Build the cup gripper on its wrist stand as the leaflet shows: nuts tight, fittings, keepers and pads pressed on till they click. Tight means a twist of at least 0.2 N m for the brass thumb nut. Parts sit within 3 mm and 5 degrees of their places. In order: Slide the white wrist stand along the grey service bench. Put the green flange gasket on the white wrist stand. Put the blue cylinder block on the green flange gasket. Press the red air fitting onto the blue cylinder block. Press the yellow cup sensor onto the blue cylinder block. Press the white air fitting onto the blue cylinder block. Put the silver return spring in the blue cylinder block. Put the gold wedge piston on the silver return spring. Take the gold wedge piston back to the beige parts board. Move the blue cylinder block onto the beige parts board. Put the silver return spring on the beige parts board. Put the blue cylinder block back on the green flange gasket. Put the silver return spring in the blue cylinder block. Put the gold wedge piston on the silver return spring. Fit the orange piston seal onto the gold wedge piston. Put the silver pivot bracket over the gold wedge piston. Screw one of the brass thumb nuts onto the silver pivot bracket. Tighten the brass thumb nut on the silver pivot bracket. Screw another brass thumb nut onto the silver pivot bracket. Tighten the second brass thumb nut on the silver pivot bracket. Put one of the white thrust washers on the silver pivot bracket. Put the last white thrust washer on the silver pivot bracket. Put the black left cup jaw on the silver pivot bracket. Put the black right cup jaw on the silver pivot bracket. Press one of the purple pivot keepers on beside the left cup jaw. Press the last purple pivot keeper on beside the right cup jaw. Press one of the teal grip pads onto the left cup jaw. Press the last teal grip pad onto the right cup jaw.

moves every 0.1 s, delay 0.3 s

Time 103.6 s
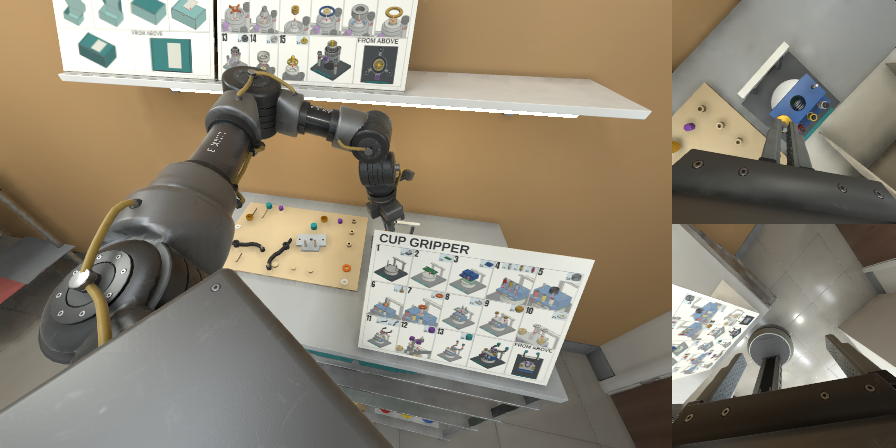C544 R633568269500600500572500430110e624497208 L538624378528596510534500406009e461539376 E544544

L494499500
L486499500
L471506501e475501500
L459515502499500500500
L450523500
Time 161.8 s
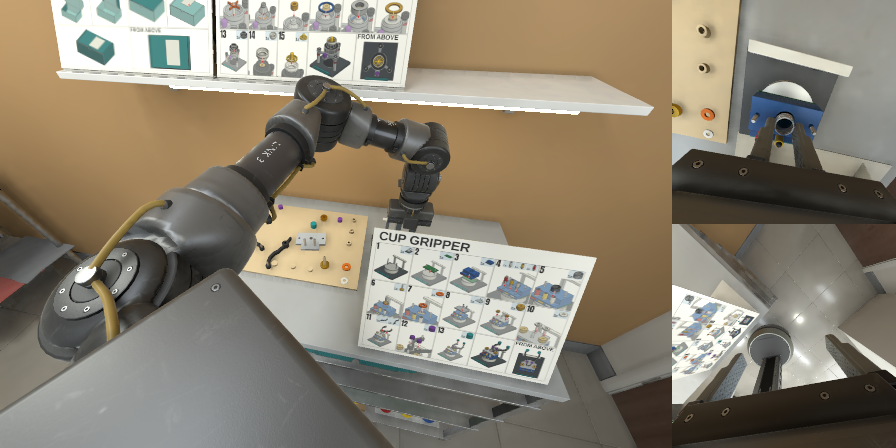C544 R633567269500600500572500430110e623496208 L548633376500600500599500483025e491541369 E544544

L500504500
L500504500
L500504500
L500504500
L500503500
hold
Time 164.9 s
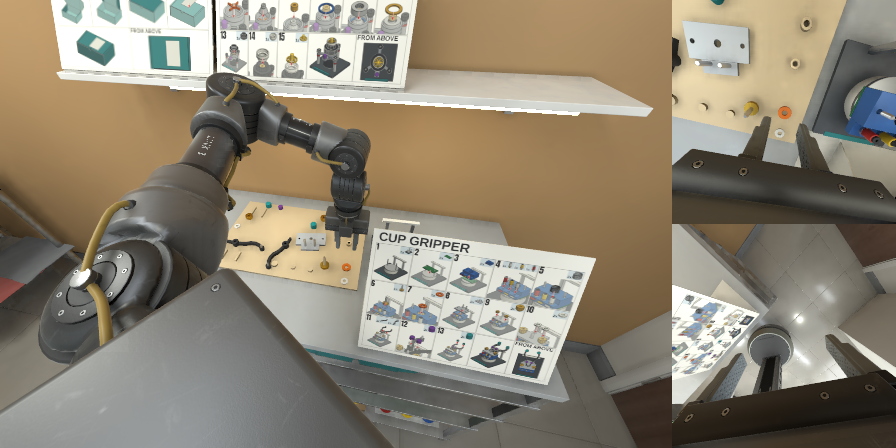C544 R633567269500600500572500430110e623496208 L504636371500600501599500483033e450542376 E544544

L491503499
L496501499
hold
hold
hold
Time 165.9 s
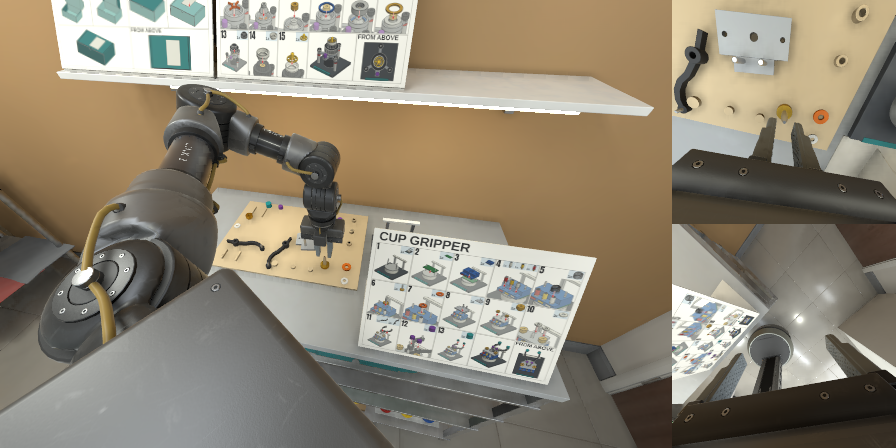C544 R633567269500600500572500430110e623496209 L491644370500600500599500483022e437547376 E544544

L500509499
L500504500
hold
L500500500
L500500500500500500478
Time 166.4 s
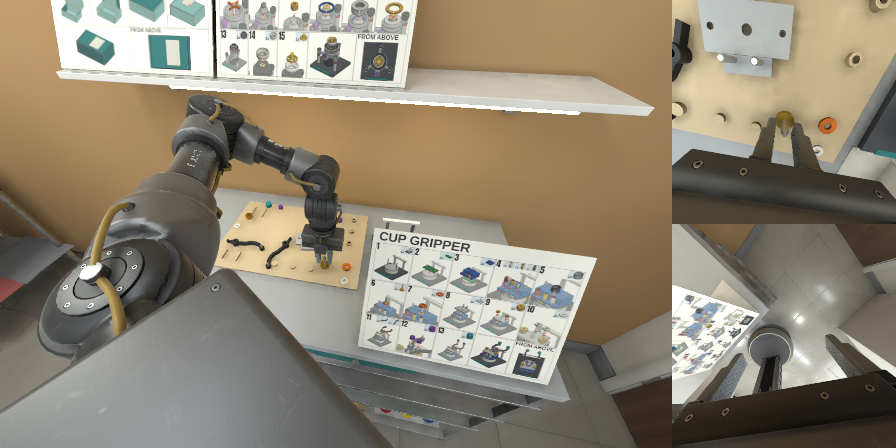C544 R633567269500600500572500430110e623496208 L490650370500600500599500483022e439550376 E544544

hold
hold
hold
hold
hold
L504490500
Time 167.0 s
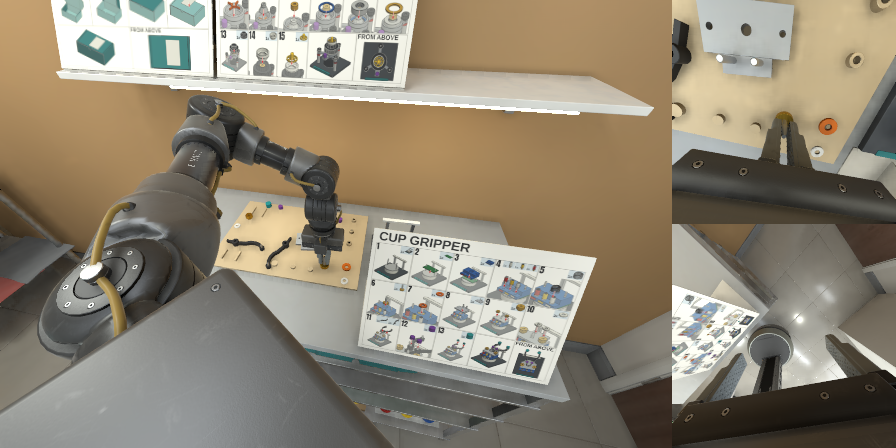C544 R633567269500600500572500430110e623496208 L490651370500600500599500483009e439550376 E544544

L509480501501500500500
L522474503503500499500e516481502
L535472505505500499500e529480503
L545471507506500499500e540481502
L550471507505500499500e544481500
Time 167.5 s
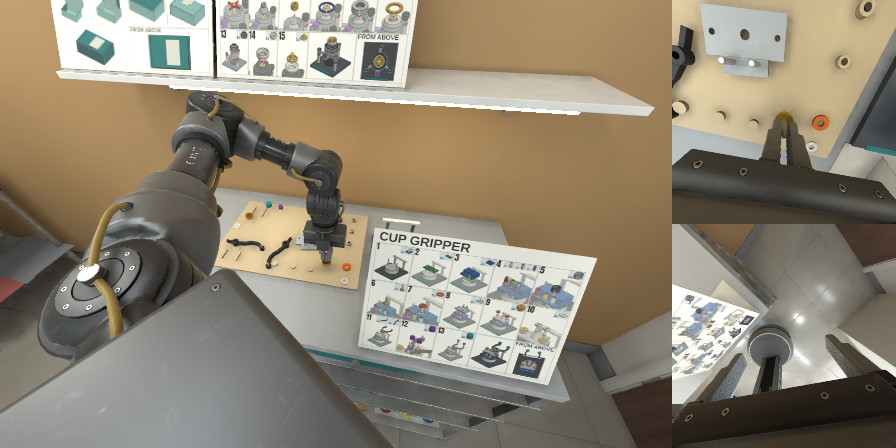C544 R633567269500600500572500430110e623496208 L493646370500600501599500483009e440549376 E544544

L551470507504500499500
L551470507503500500500
L550471506503500499500
L550475506e544480490
L551486506499500500500e548483487
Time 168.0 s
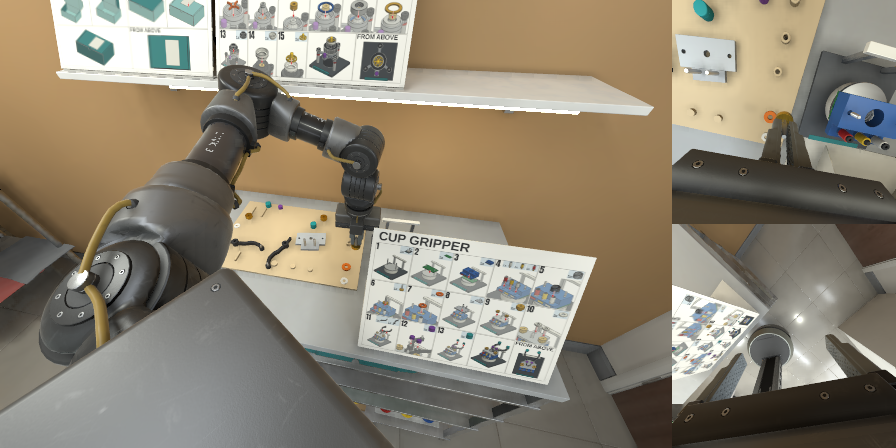C544 R633567269500600500572500430110e623496208 L516631373502600509599500483009e458538376 E544544

L551499505495500501500e551495486
L542511503493500501500
L530517502492500501500
L515516502494500501500
L505511501
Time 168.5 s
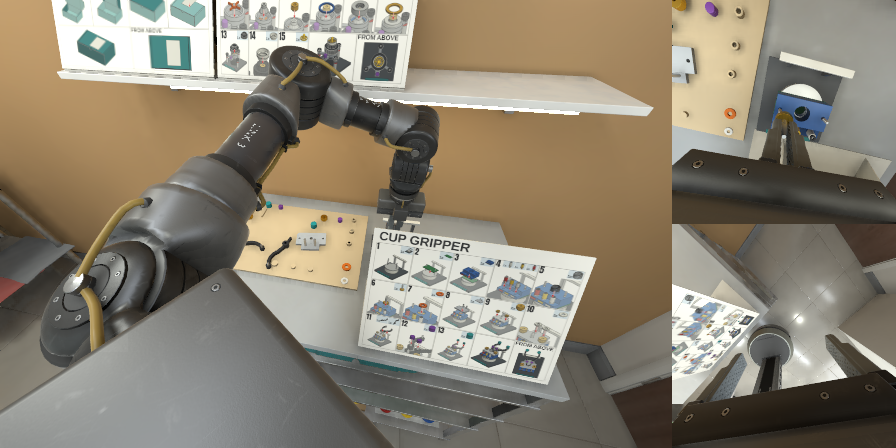C544 R633567269500600500572500430110e623496209 L542624376501600507599500483009e483531371 E544544

hold
L500501499
hold
hold
hold
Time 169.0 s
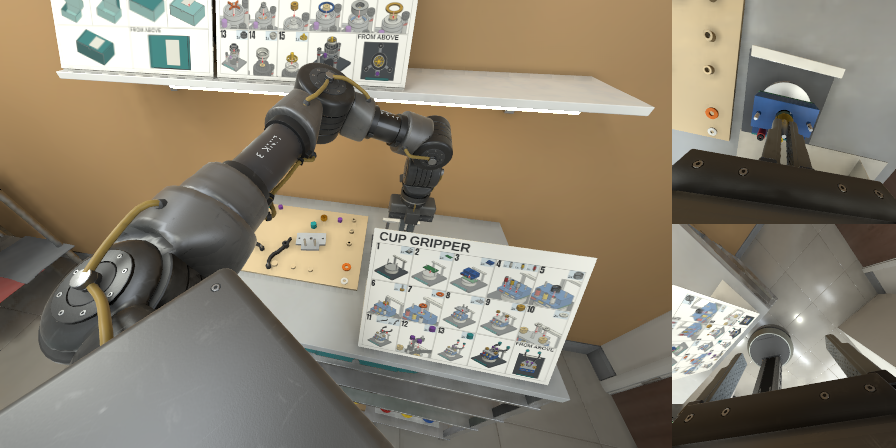C544 R633567269500600500572500430110e623496208 L548630376500600500599500483009e492537368 E544544

hold
hold
L499501500
L500503500
L500505500
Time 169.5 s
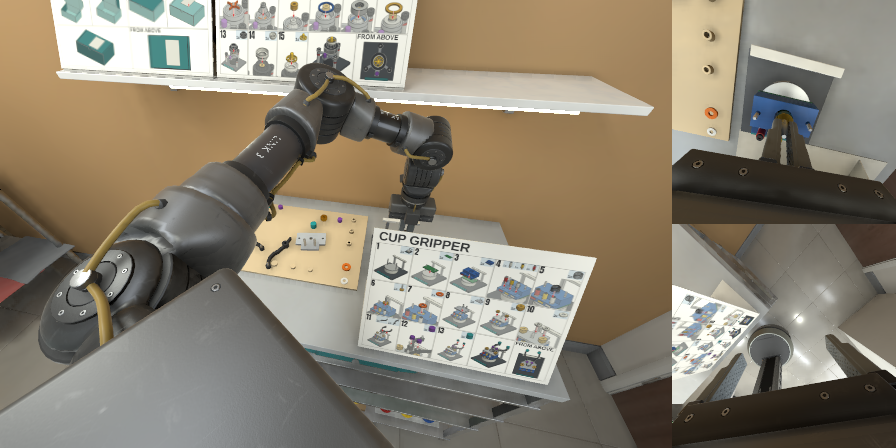C544 R633567269500600500572500430110e623496208 L548630376500600500599500483009e492537368 E544544

L500506500
L499506500
L499506500
L500505500
L500506500
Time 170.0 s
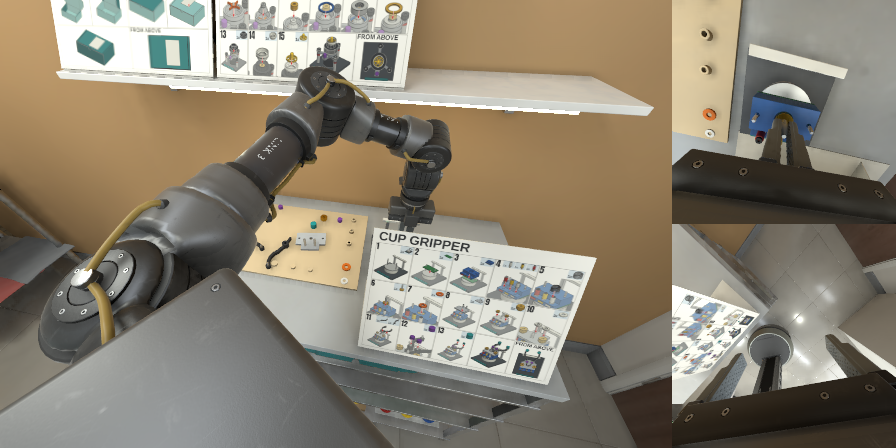C544 R633567269500600500572500430110e623496208 L548632376500600500599500483009e492538368 E544544

L500505500
L500504500
hold
hold
L500501500500500500515
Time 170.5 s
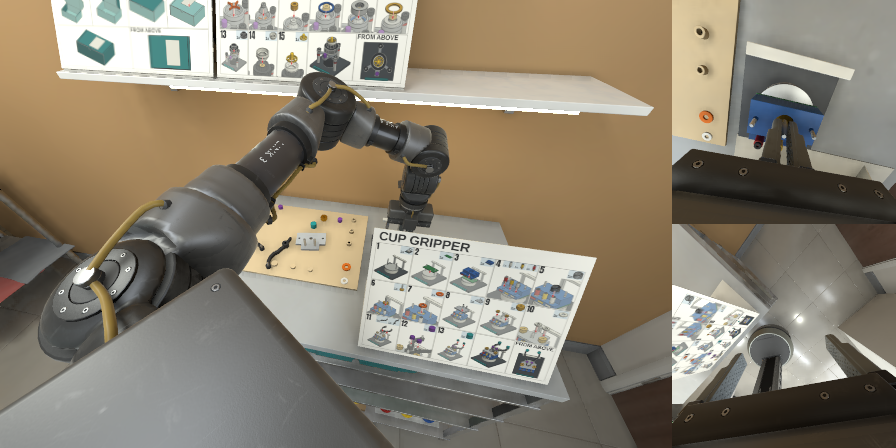C544 R633567269500600500572500430110e623496208 L548635376500600500599500483009e493540368 E544544

L500501500500500500510
hold
hold
hold
hold
hold
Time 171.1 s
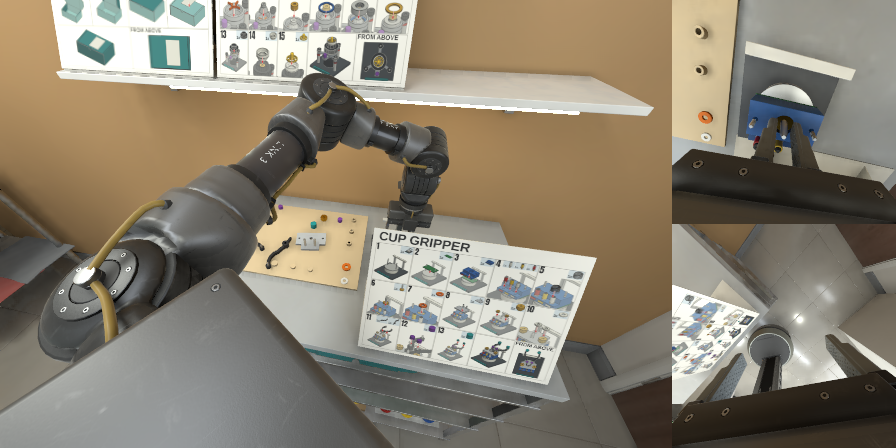C544 R633567269500600500572500430110e623496208 L548635376500600500599500483019e493540368 E544544

hold
L500490500
L499480499
L496474499501500500500
L489476498504500500500
L476485497509500498500
L463495496513501497500e465488509
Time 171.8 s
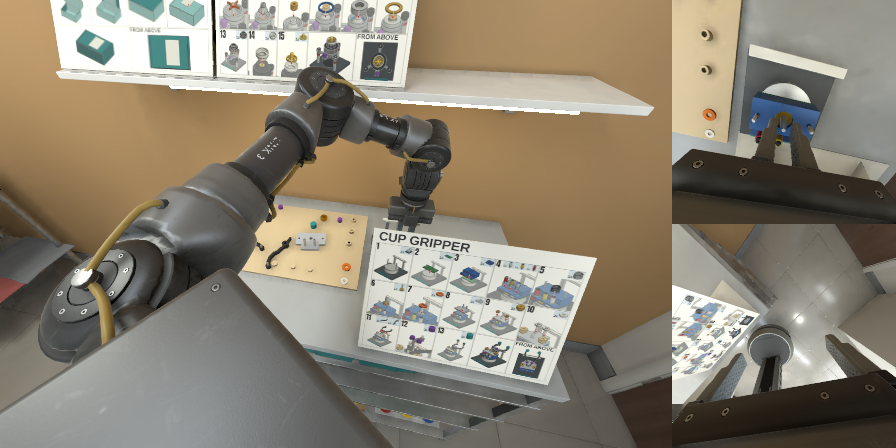C544 R633567269500600500572500430110e623496208 L547629376500600501599500483019e491536368 E544544

L454506493511501498500
L450513491506501499500
L450523489498501501500
L453531488492501502521
L459534488490501502500
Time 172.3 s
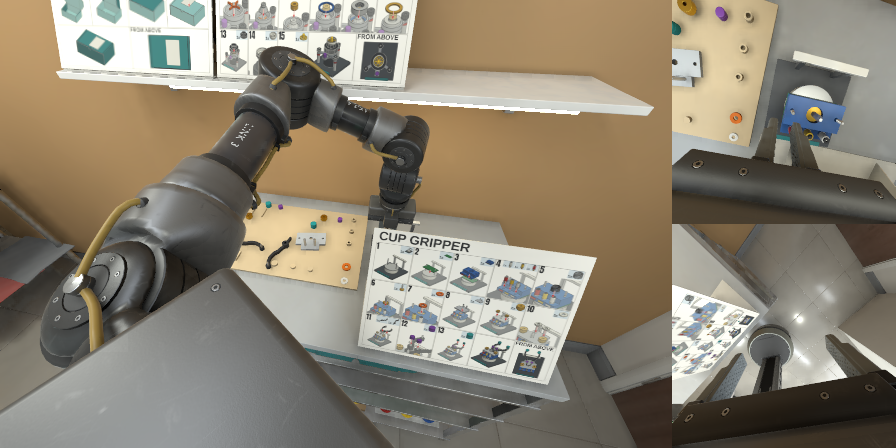C544 R633567269500600500572500430110e623496209 L530627374503599517598500482019e474532373 E544544

L464532490490501502500
L474530492492501502500e482517503
L483527495494501501500
L492520497
L498512499
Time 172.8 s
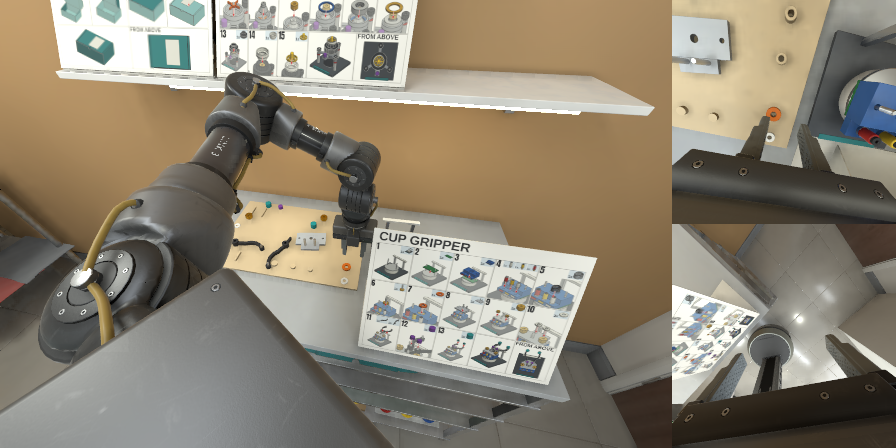C544 R633567269500600500572500430110e623496208 L511642369501600504598500480040e459541376 E544544

hold
hold
L500500500
hold
hold
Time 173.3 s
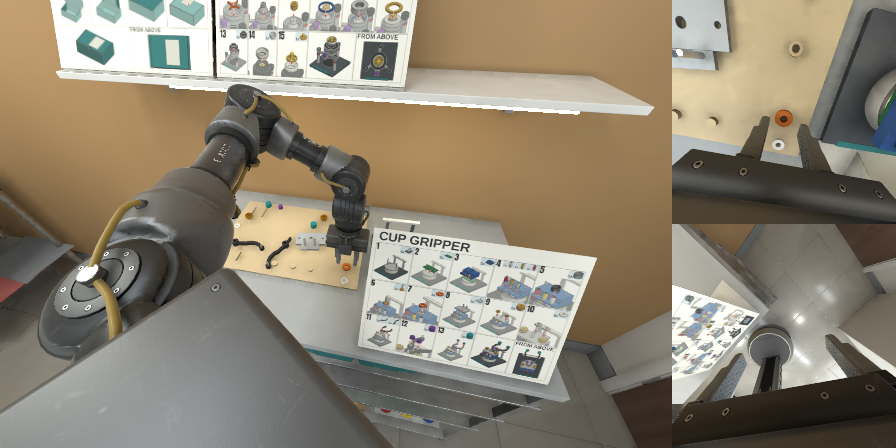C544 R633567269500600500572500430110e623496209 L508649368500600500598500480040e457547377 E544544

L500508500
L500515500
L499516500
L500511501
hold
L500501500
hold
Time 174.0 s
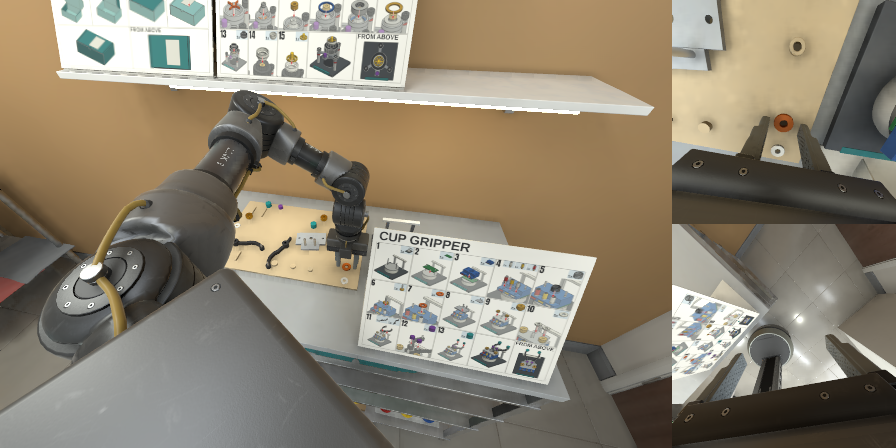C544 R633567269500600500572500430110e623496208 L507654368500600500598500480040e458550377 E544544

L500500500500500500460
hold
hold
hold
hold
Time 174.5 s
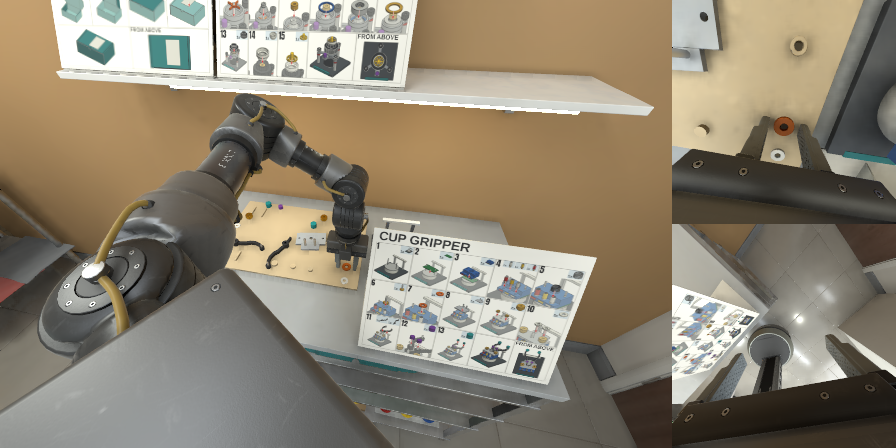C544 R633567269500600500572500430110e623496209 L507655368500600500598500480029e458551377 E544544

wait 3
L500490500
L500480500
L504472500
L509469501
L521466504500499501500e515476498
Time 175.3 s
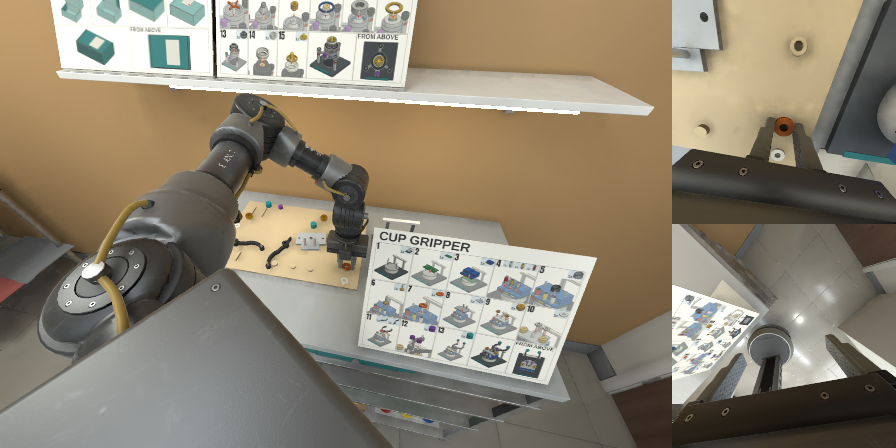C544 R633567269500600500572500430110e623496208 L507654368500600500598500480026e458550377 E544544

L533465507e527475496
L540465509e534477494
L542467508500499500500e532480493
L543473509e534485492
L543481509500499500500e539489490
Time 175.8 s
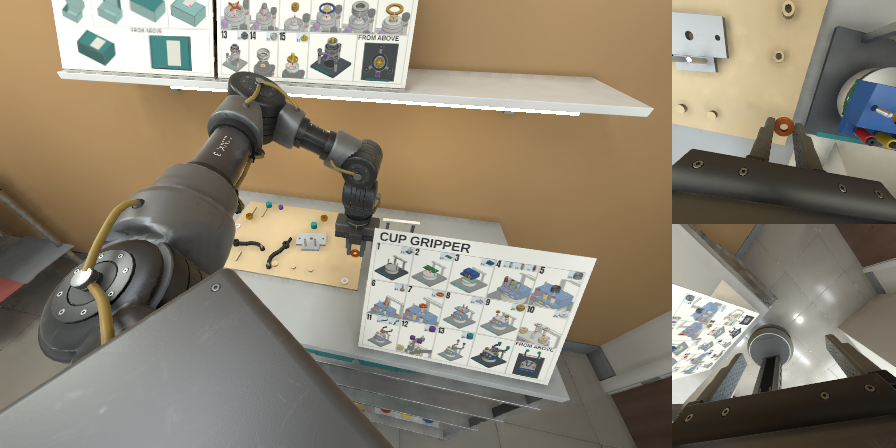C544 R633567269500600500572500430110e623496208 L516639370500600500598500481026e463540376 E544544

L543490509500499500500
L543496509
L535500507501499500500
L524500505
L512502503
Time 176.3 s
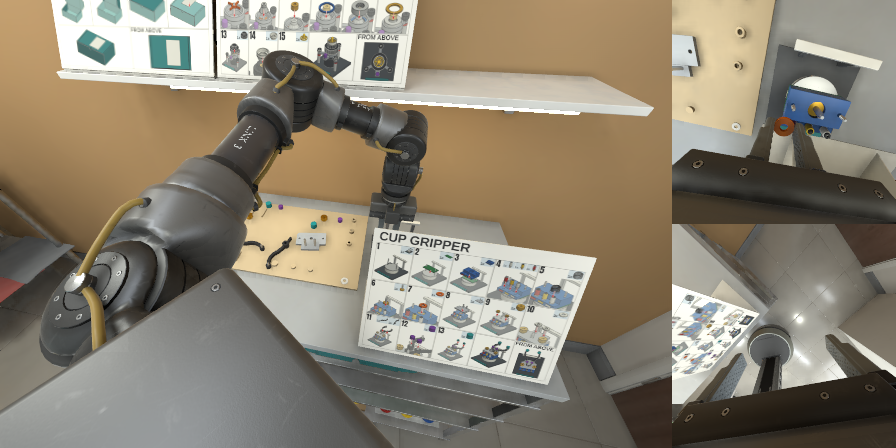C544 R633567269500600500572500430110e623496209 L537626374500600499598500482026e482533371 E544544

L504502501500500499500
L500502500
hold
hold
hold
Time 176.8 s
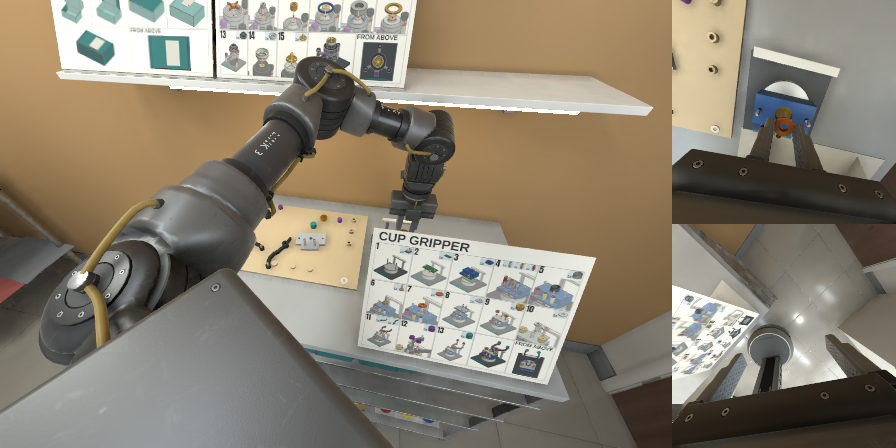C544 R633567269500600500572500430110e623496209 L548627376499600500599501483026e492534368 E544544

hold
hold
hold
L499501501
L500503500
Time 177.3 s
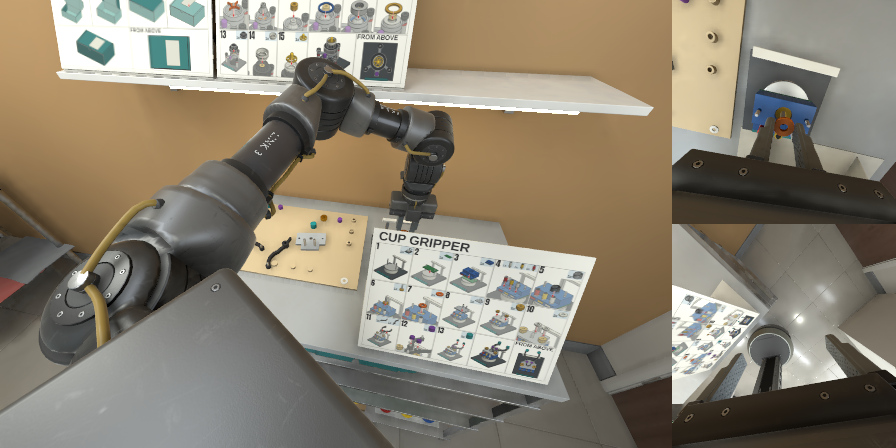C544 R633567269500600500572500430110e623496209 L548627376500600500599500483026e492535368 E544544

L500505500
L500505500
L500506500
L500506500
L499506500
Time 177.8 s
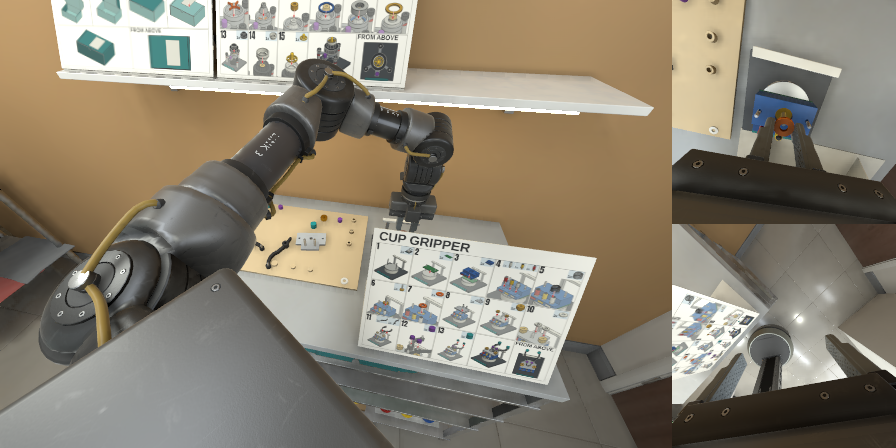C544 R633567269500600500572500430110e623496209 L548628376500600500599500483026e492535368 E544544

L499506500
L500506500
L500506500
L500505500
L500506500
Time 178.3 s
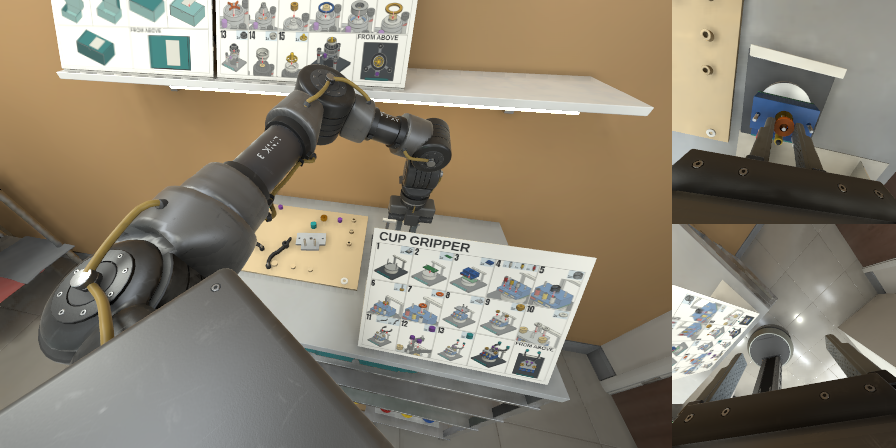C544 R633567269500600500572500430110e623496209 L548631376500600500599500483026e492537368 E544544

L500506500
L500506499
L500505499
L500504500
L500503500
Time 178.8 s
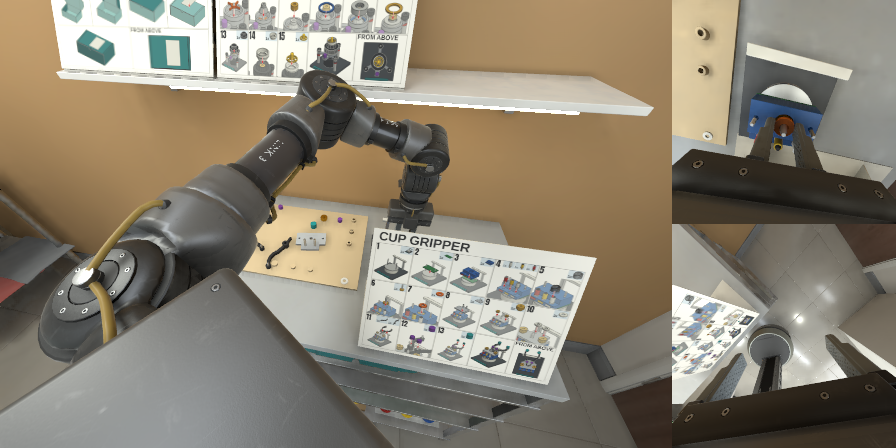C544 R633567269500600500572500430110e623496209 L548635377500600500599500483026e493540368 E544544

hold
L500500500500500500515
L500500500500500500511
hold
hold
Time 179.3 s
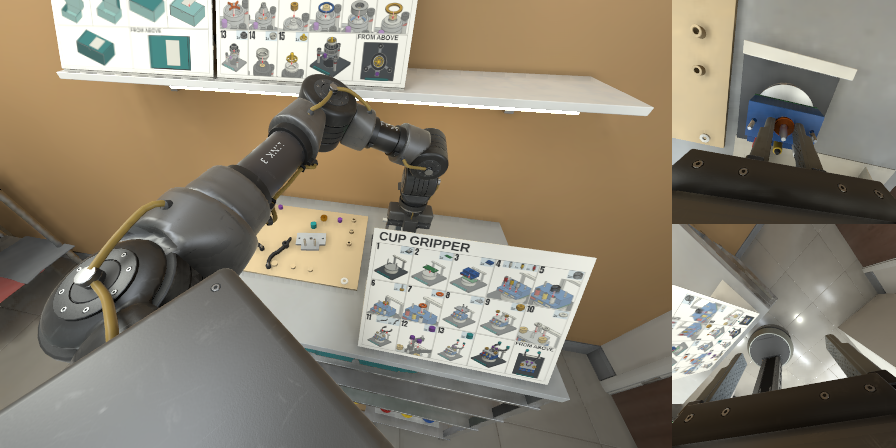C544 R633567269500600500572500430110e623496209 L548636376500600500599500483026e493541368 E544544

hold
hold
L499490500
L499480500500499500500
L496476500501496499500
L492479500502492499500
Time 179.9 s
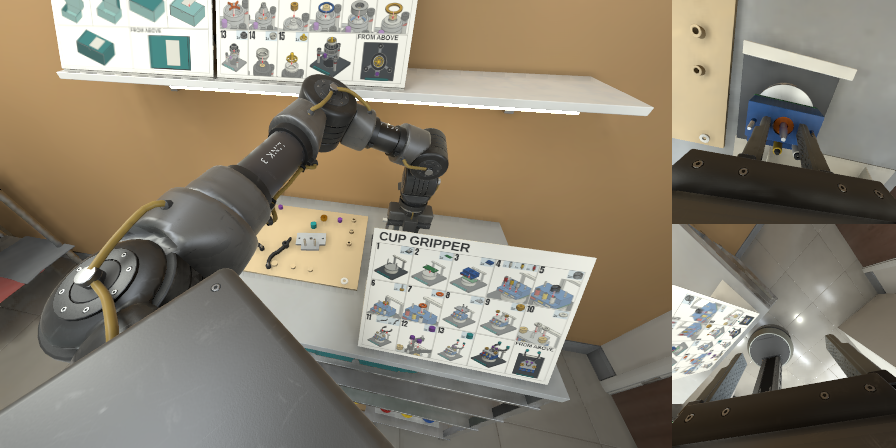C544 R633567269500600500572500430110e623496209 L548636376500600500599500483037e493541368 E544544

L487485501505484498500
L483490502507477497500
L479495502508473497500e479495506
L477498502508472497500
L476502501505472498500
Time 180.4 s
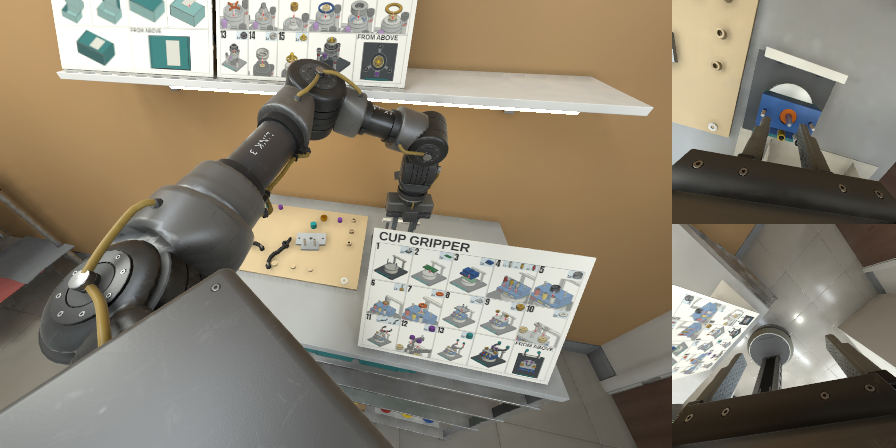C544 R633567269500600500572500430110e623496209 L545627377501600504600499495037e488535370 E544544

L476506500502471498500
L476509500501471497500
L475510501500471497500e483502504
L475511501499471498500e487497502
L475512501499470498500
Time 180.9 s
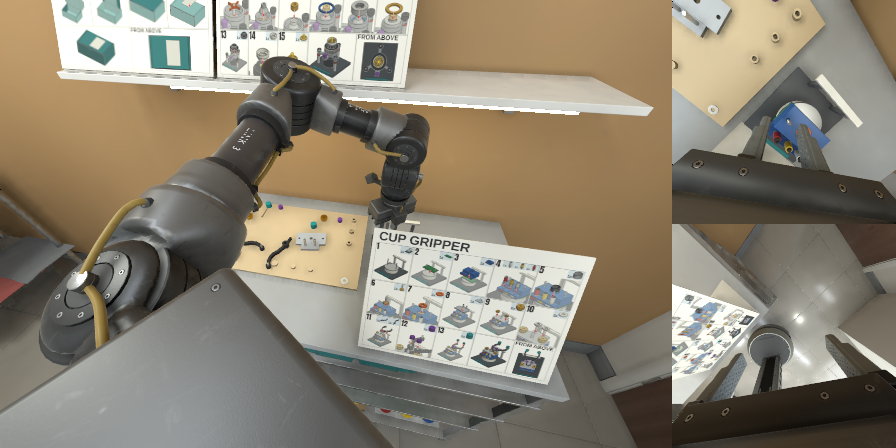C544 R633567269500600500572500430110e623496209 L533627378501599515588492547037e475536374 E544544

L475512501499470498500
L474511501499470498540
L475509502499471498540
L476508502499471499540
L476506502499470499540e482505502
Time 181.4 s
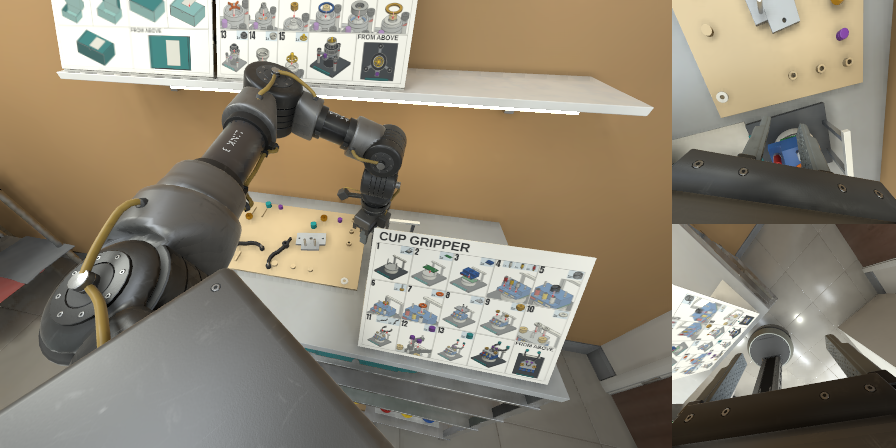C544 R633567269500600500572500430110e623496209 L520633378498599514552489585037e466539376 E544544

L476505502499470499540e479504502
L476505503498471499540e480504501
L475506504498470499500
L476506505498470499500
L476506505498470499500
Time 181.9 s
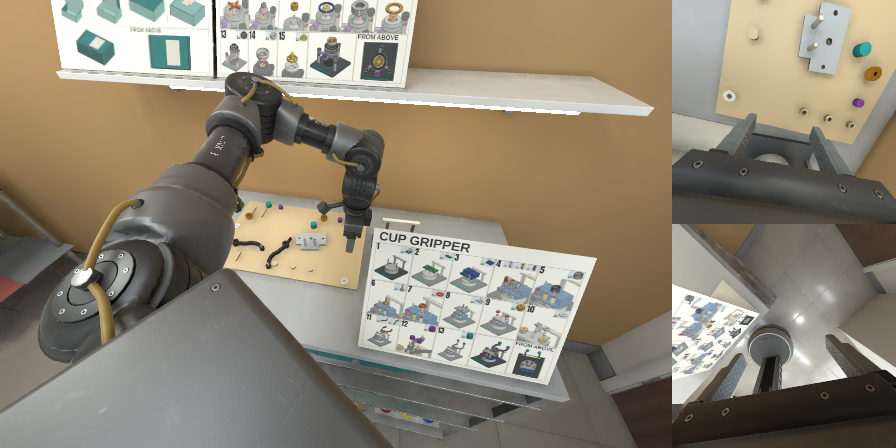C544 R633567269500600500572500430110e623496209 L508637379494599510502490599088e457542377 E544544

L477506506498471499500
L478506507499471499500
L478506508498470499500
L478506509498470499500e481505497
L479505510498471499500e481502497
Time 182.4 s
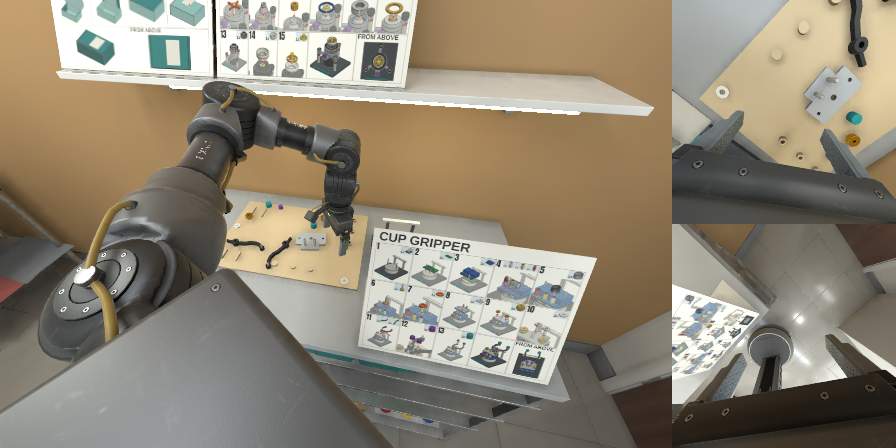C544 R633567269500600500572500430110e623496208 L496640382492600503451494587107e445546376 E544544

L480505511498471499500
L481506513497470499500
L483507514497470499500
L485507515496471500500
L488507516495473501500
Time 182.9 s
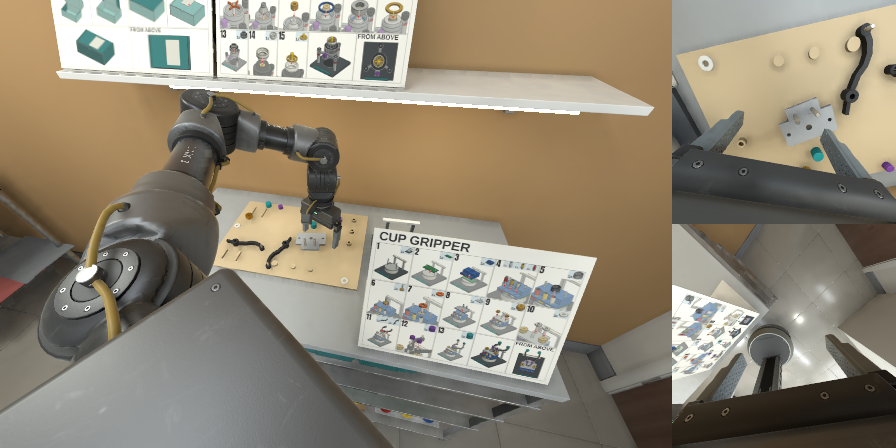C544 R633567269500600500572500430110e623496208 L485643387495600495414498551107e435549375 E544544

L491508513495479501500
L495509509497485500500
L498509505
L499508502
L500504500500500500500
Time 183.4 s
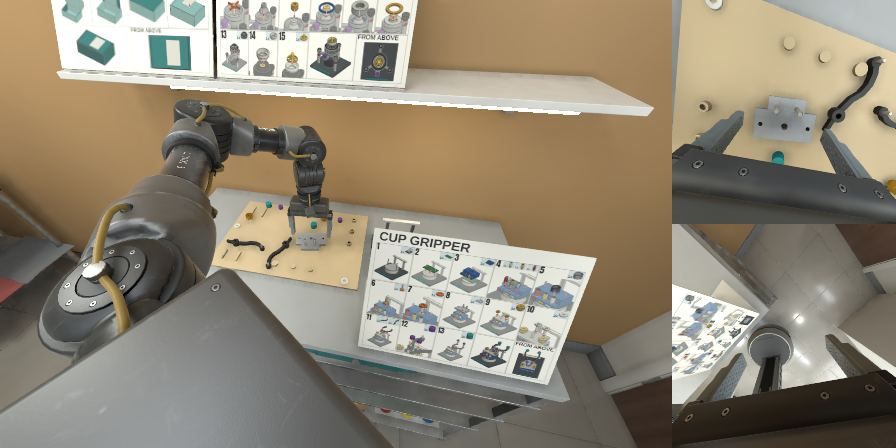C544 R633567269500600500572500430110e623496208 L479646394498599486401499510107e434552375 E544544

hold
L500500500
hold
hold
L500505500
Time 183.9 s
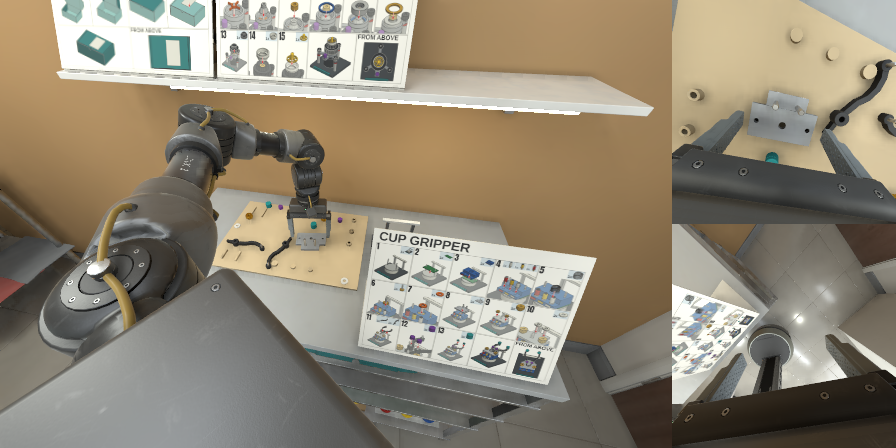C544 R633567269500600500572500430110e623496208 L478649396499599485400500503107e434554375 E544544

L500510500
L500513500
L500512500
L500509500
L500506500
hold
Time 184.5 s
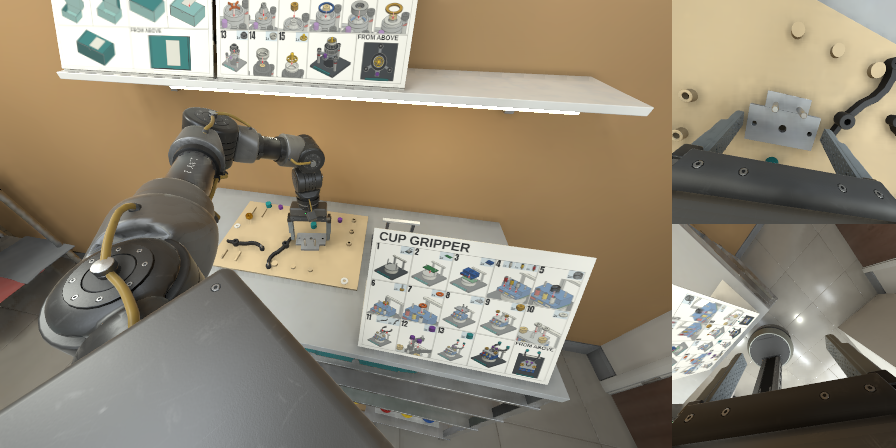C544 R633567269500600500572500430110e623496208 L478653396499599485400499503107e435555375 E544544

hold
hold
L500500500500500500460
L500500500500500500460
L500500500500500500460
L500499500500500500490
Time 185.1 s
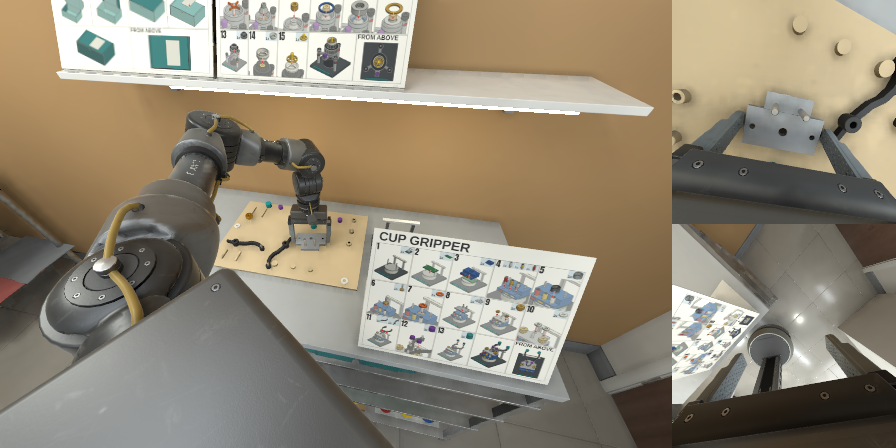C544 R633567269500600500572500430110e623496208 L478655396499599485400499503107e436557375 E544544

L500499500500500500490
L500499500500500500490
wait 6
L501499499
hold
hold
hold
L502491499e500493500
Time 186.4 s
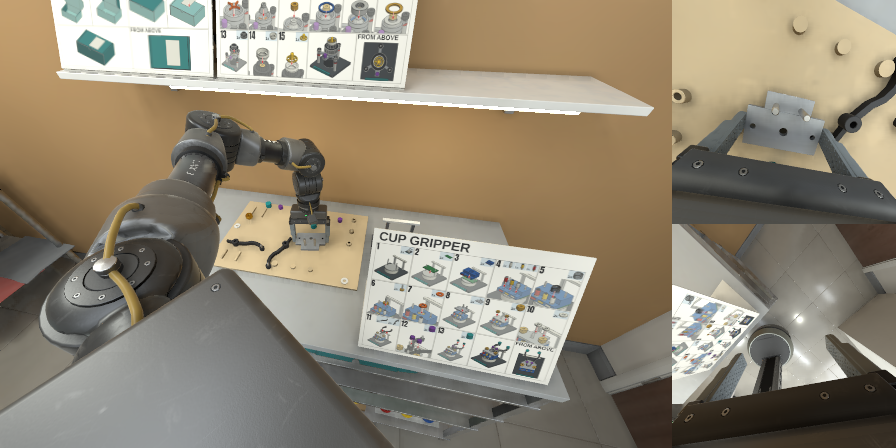C544 R633567269500600500572500430110e623496208 L478655396499599485400500503099e436557375 E544544

L504483497500503500500e500489501
L509482495500512500500e506488502
L512485493500522500500e511491503
L517488492500528500500e518490503
L519490491500530500500
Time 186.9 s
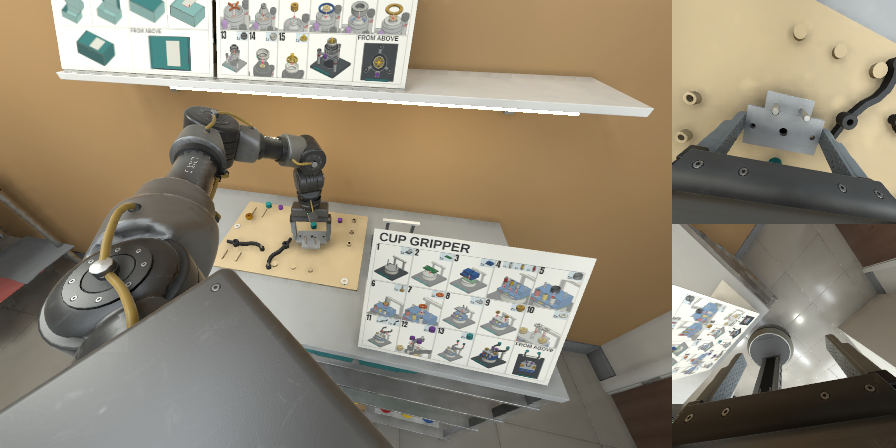C544 R633567269500600500572500430110e623496208 L480652395499599485400500507099e436555375 E544544

L521491490500530500500
L521491490499530500500
L521491491499530500500
L520491491500530500500
L521491492500530500500
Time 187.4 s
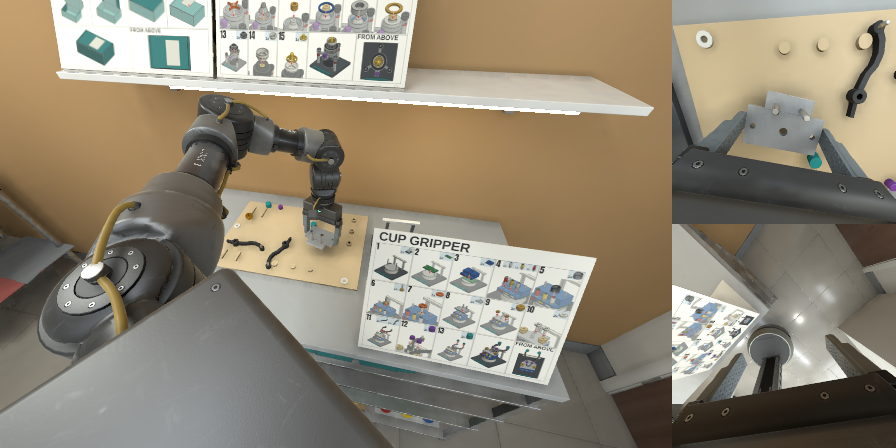C544 R633567269500600500572500430110e623496208 L490646390491599488418500558099e446549377 E544544

L521491493500530500500e523488500
L521491493500530500500e524487499
L522491493500530500500
L522490493500530500500
L522490493500530500500
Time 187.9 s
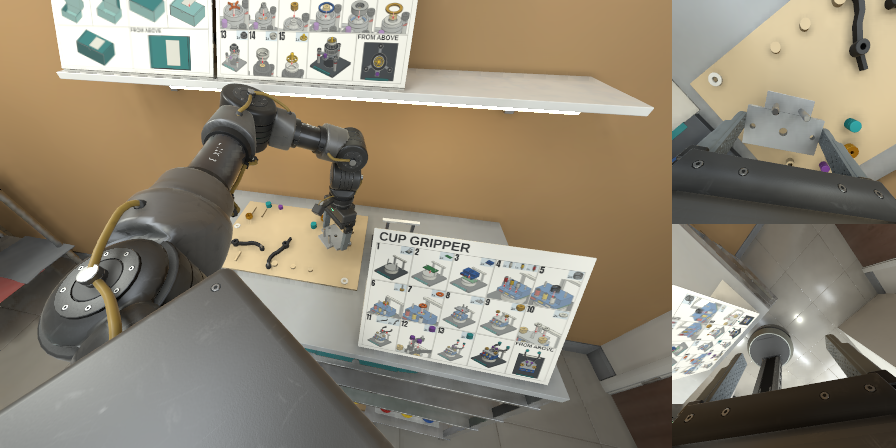C544 R633567269500600500572500430110e623496208 L499642386487599493455500589099e456546377 E544544

L522490494500530500500
L523489495500530500500
L523488495500529500500e521487495
L523487495500530500500e518486495
L523486495500530500500e519486494
